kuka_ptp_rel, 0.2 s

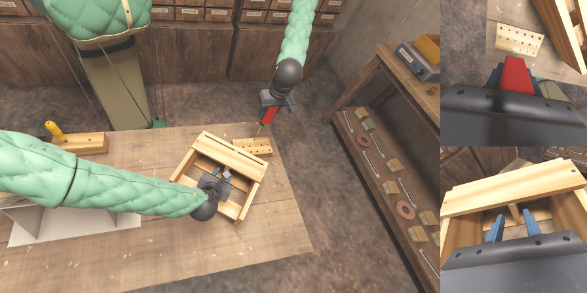R joints 86 17 -129 77 -7 45 -115, 754 95 136, -37 73 -57, 89 46 0, 40. L joints 71 64 -88 114 -105 79 26, 669 357 231, 0 0 -100, -43 -91 0, 42. Torso joints 889. Base. Camera 950 -182 868, -35 39 -85, 58 80 13

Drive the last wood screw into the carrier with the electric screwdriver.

L: GRIP(32.0)
